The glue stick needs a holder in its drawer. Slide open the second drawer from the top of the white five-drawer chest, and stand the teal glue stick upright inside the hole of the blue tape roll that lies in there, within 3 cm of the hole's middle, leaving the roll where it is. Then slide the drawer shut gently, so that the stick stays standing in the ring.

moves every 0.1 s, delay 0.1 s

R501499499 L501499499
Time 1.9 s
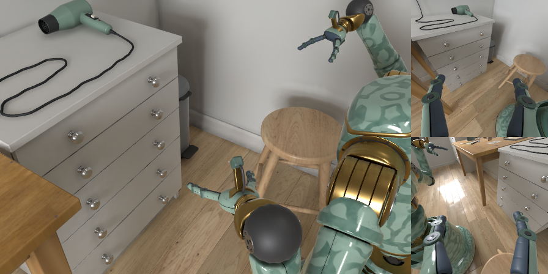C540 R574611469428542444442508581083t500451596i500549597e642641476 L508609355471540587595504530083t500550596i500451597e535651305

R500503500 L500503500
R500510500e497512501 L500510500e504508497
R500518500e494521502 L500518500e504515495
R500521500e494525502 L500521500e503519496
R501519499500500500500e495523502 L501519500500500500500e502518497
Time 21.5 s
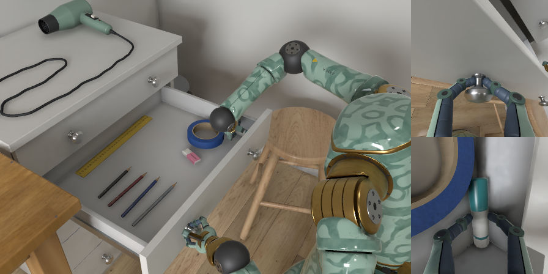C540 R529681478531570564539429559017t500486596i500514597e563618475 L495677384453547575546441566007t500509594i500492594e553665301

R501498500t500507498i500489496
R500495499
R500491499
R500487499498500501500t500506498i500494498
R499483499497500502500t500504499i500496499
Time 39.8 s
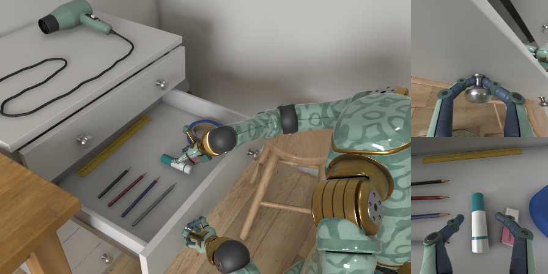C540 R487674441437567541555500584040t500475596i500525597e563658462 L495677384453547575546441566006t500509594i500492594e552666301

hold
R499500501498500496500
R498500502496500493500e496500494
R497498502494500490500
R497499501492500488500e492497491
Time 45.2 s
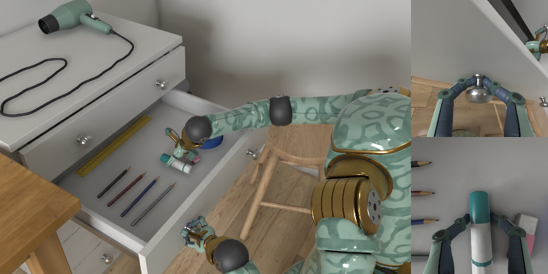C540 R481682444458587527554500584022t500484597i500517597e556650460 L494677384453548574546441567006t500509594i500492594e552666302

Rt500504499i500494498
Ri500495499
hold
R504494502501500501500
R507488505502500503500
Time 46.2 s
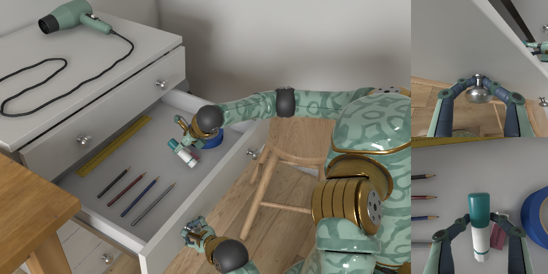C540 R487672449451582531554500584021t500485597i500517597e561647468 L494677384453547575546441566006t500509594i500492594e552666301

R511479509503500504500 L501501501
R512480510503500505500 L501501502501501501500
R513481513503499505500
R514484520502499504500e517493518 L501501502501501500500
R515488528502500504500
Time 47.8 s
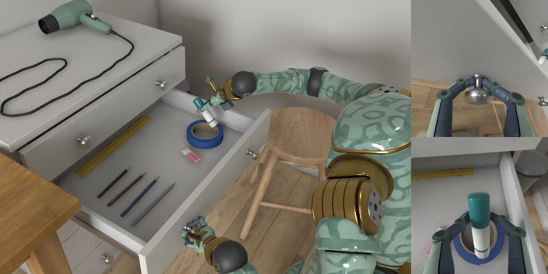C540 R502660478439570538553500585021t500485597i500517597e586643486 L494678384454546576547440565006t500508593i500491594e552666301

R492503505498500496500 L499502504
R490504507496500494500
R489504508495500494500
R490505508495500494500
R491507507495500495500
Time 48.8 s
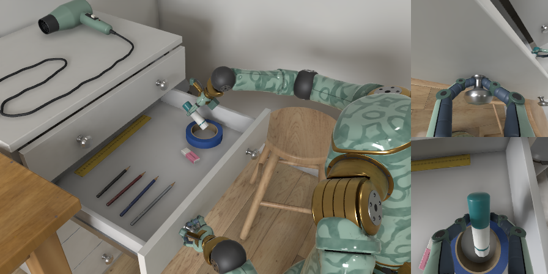C540 R495668484451583528554503584021t500485597i500517597e577643482 L494678385454546576547440565006t500508593i500491593e551666302

R488505508 L486502512497500502500
R486503509501500501500e489496494 L483501514497500503500
R486503509502500503500 L483502514497500503500
R486502509502500504500 L482502514497500503500
R487501509503500505500 L481502515497500503500t500491496i500519491
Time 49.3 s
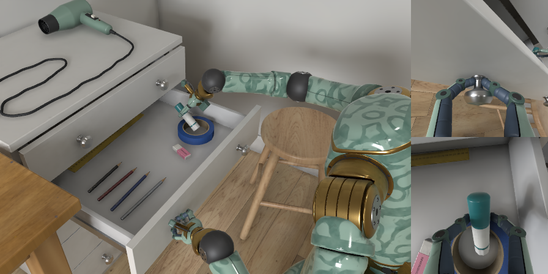C540 R488672488450582529553503584021t500485597i500517597e572643479 L486678389451547574549445568005t500507593i500491593e543669307

R487499509504500507500 L480502516497500504500
R487499509505500508500 L479502516496500504500
R488499508505500509500 L479502516496500504500
R488499508505501509500 L480502517496500504500e481504520
R488499509506501509500 L480502516496500504500e482503520
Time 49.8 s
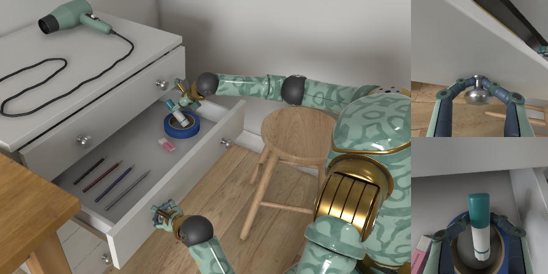C540 R480672493440572535553504585021t500485597i500517597e569644476 L475677397448549570552452571005t500507593i500491594e532672316

R488499508506500509500 L480502516497500504500e484503521
R489498507505500509500 L481502516497500504500e485503520
R490497507505500509500 L482503515497500504500
R491496506505500509500 L484503513497500504500
R493494506505501509500 L486503512497500504500
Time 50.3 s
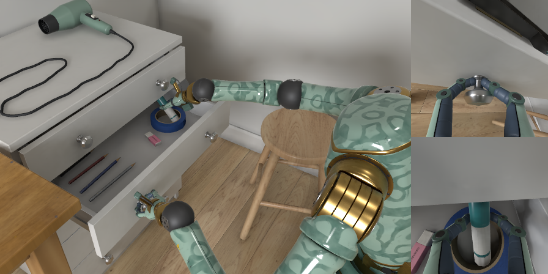C540 R472671499428555543553503585021t500485597i500517597e566646473 L463677405444549567554460575005t500507593i500491594e523673328

R494494505505501509500 L487503512497501503500
R495495503505500508500 L487503512497501503500
R496496503504500506500 L488503512498500503500
R497496503 L489503511498500503500
R498498502501500501500 L489503511497501503500
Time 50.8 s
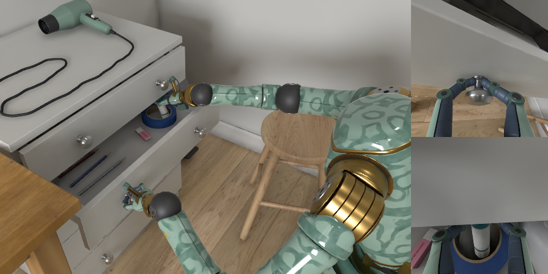C540 R469669501422541547553503585021t500485597i500517597e564647471 L456677409441550564555466576004t500507593i500492594e519672335

R499500502500500501500 L490503510498501503500
R499501501 L491504510498501503500
R499502501 L493504509
L496504506499501502500
Lt500493497i500519490
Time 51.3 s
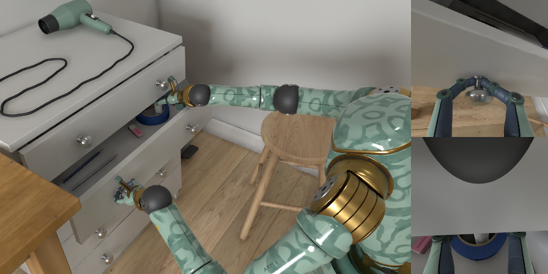C540 R467669502422541547553504585020t500485597i500516597e563647470 L451677413440550563556470577004t500507592i500492594e516671339

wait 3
Rt500501499i500498499
Rt500499500i500499500
Rt500498500i500502500
Rt500496500i500504500
Rt500490500i500510500
R502500500500500499500t500492500i500508500
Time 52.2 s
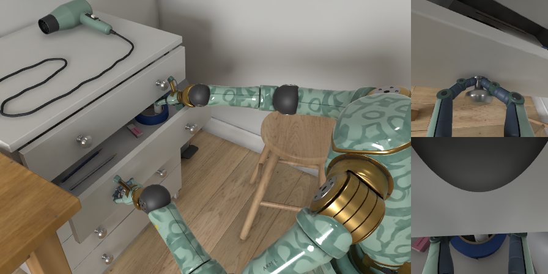C540 R467670502422541547553504585027t500481597i500519597e563647470 L450677413440549563556470577004t500507593i500492594e516671339

R504499498498500496500
R505498497495500493500
R507496498494500491500
R509495498494500490500e500488505
R511494499493499489500e500486506
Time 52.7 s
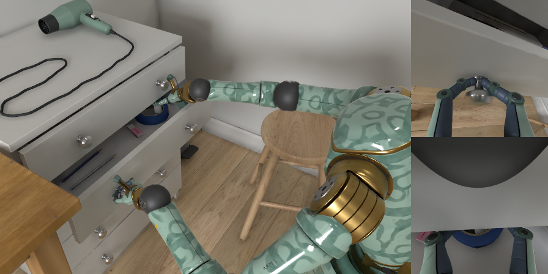C540 R470669501427553544554504584040t500474597i500525597e563645471 L450677413440549563556470577004t500507593i500492593e516671339

R513492499493499489500
R515490499496500493500
R515488501500500499500
R516487503504500506500
R516485504506500511500
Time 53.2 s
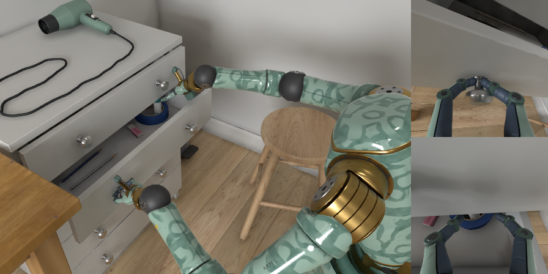C540 R477664501433563540553503585040t500474597i500525597e567641476 L450677413440549563556470577004t500507593i500492593e516671339

R514482505507500513500
R512480507506501510500
R511478508503501501500
R509478508499502493500e499481505
R506485505498501493500
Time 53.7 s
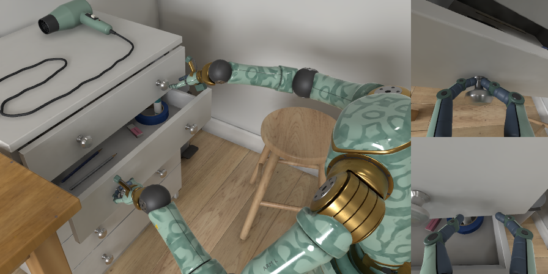C540 R483654504427551546554502584040t500474597i500525597e578642483 L450677413440549563556470577004t500507593i500492593e516671339

hold
hold
hold
L499504504
R500499500 L497503506499500501500
R499500501 L493503508498500502500
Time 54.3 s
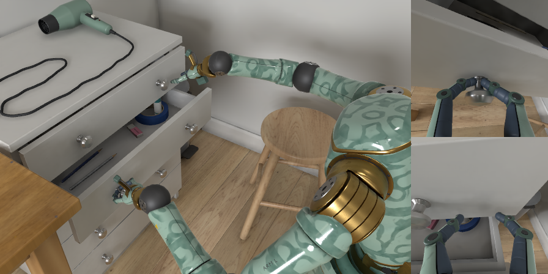C540 R484652505430555546555500584040t500474597i500526597e577637483 L450677413440550563556470577004t500507593i500492593e515671340

R498499502 L490502509498501503500t500493498i500519489
R497499502 L487502511497501504500
R496499503 L485502513497501504500
R495500504 L484503514497501503500
R494500504 L484503513497500503500
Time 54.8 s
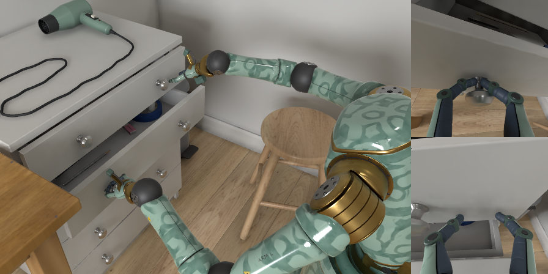C540 R483652506430555546555500584040t500474597i500526597e575637483 L444677417438549561557476578003t500506593i500493593e512670346

R493499505 L484503513497500504500
R492499505 L484503514497501504500
R492499505 L485504513497501503500
R492499505 L487504512497500503500t500493498i500520489
R493499505 L488504511497500502500
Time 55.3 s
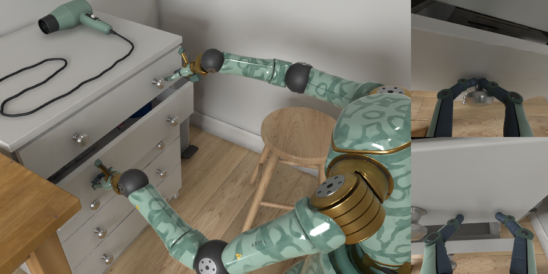C540 R479652509430555546555500584040t500474597i500526597e571636480 L435676423435549558558483579000t500505592i500494593e508665355

R494499504 L488504511498501502500
R495499504 L489505510498501502500
R495499503 L490505509498500502500t500493496i500516492
R495499503i500499500 L491505509498500502500t500498499i500509497
R495499503 L491506509498500501500t500500501i500505499
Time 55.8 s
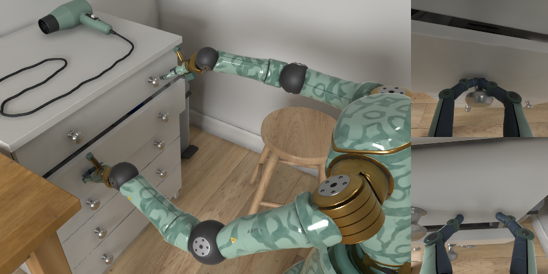C540 R476652511430555546555500584041t500474596i500526596e567635477 L428676428433548556559488580000t500504592i500495593e506660364

R495499503 L492506508498501501500t500501502i500503500
L494506507498501501500t500500501i500505499
R497499502 L496506505498500501500t500498500i500507498
R499499500t500502501i500499502 L497506504t500497499i500510497
R502499498 L498506503t500496499i500511496
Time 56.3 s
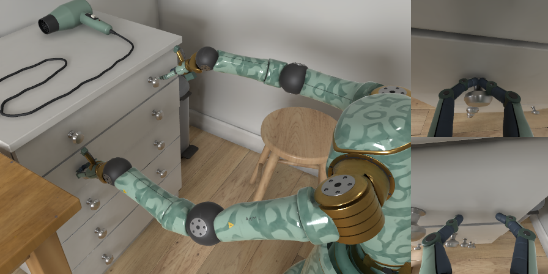C540 R476652511430555545554501584041t500474596i500526596e567635477 L423676431431547555559493580000t500504593i500495593e504654371

R505499497 L498506503t500495498i500512495
R504499497 Lt500493498i500513495
R500500500t500499500 L500500500500500500500t500492498i500514494
Ri500500499 Lt500492497i500516493
R500498499 L500500500t500491496i500516491
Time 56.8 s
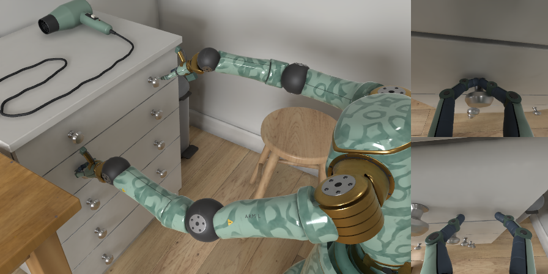C540 R476652511430555545555500584039t500475597i500525598e568636478 L423676431431548555559493580000t500504593i500496593e504654371

Lt500490495i500517490
R502498499 Lt500489495i500518489
Rt500498500i500502500 L500500500
Rt500489499i500511500 Lt500495498i500511494
Ri500511500 L501501500t500514505i500490504
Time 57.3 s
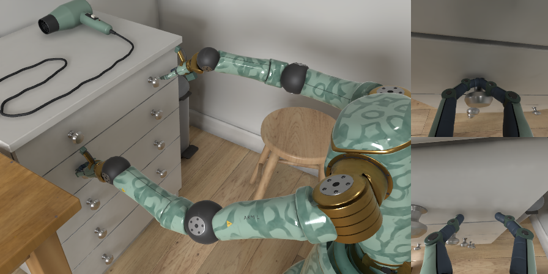C540 R476652511430554546555500584041t500473597i500526597e568636478 L423676431431548555559493580000t500503593i500497593e504655370

R507497495t500492500 Lt500532505i500468505
R516494490499500499500t500497500 L502501499t500535504i500463504
R521492487499500498500 Lt500538500i500458501
R523491485499500498500 Lt500524497i500459497
R524491485499500498500 L499500499t500507499i500456494
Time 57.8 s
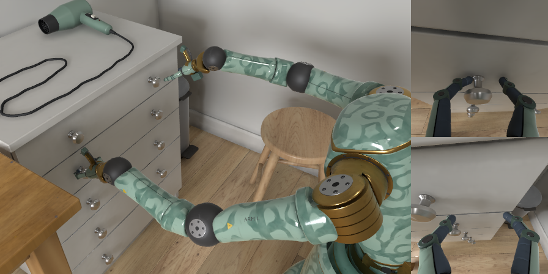C540 R482650507430556545555500584061t500464596i500536597e574636482 L424676431431548555559493580040t500536597i500485596e504656370

R523492485498500498500 Lt500498501i500456491
R523492485498500498500e515497508 L499499499t500495501i500459489
R523491485499500497500e515494508 L500498499i500468488
R523490485 L503498498t500498500i500502501
R522491486499500498500 L504498497i500518508
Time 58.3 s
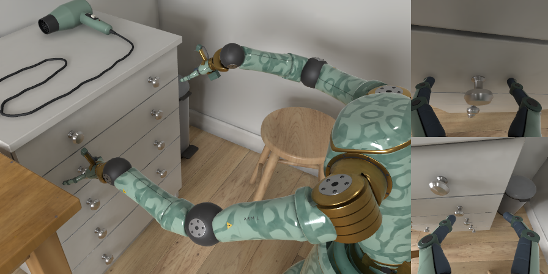C540 R495645498433560543555500584061t500463596i500536597e586635488 L423677431431548555559493580083t500541596i500438588e504656369

R515494490 L508497495i500521508
L514495492
R501499499 L521492487
R501499500 L527488483i500503501
L531484480
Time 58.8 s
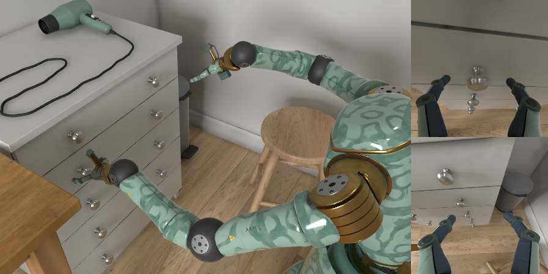C540 R500643495434562543555500584061t500463596i500536597e588635489 L429675427431547555559493580072t500541596i500458596e506662362

L532482480
L528484483e506505475
L521487487
L513492492
hold
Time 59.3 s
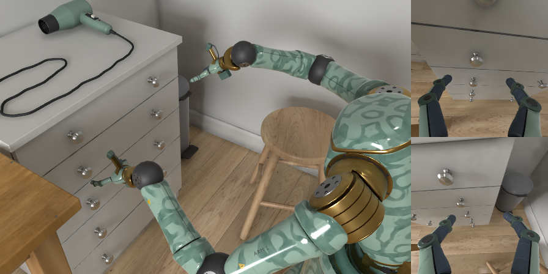C540 R500643495434562543555500584061t500463596i500536597e588635489 L444666417431547555559493580070t500540596i500459597e511667346

hold
hold
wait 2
L500499501
hold
hold
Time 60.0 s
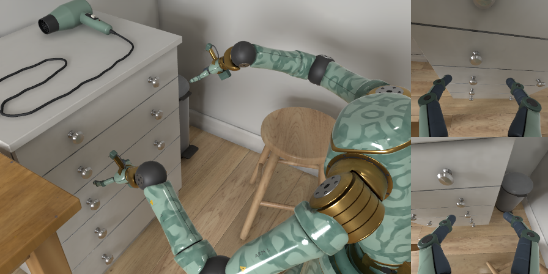C540 R500643495434562543555500584061t500463596i500536597e588635489 L445666417431547555559493580070t500540596i500459597e510667346

hold
hold
hold
hold
hold
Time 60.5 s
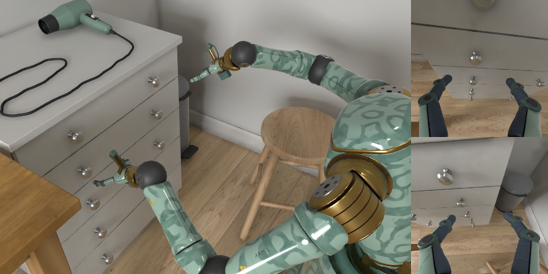C540 R500643495434562543555500584061t500463596i500536597e588635489 L445666417431547555559493580070t500540596i500459597e510667347

hold
hold
hold
hold
hold
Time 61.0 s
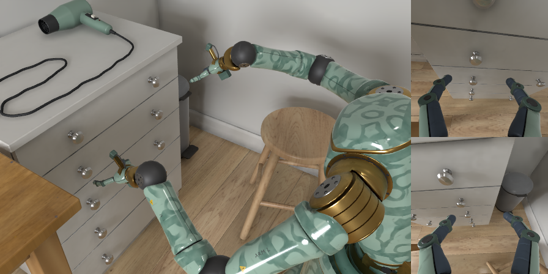C540 R500643495434562543555500584061t500463596i500536597e588635489 L445666417431547555559493580070t500540596i500459597e510667347

done
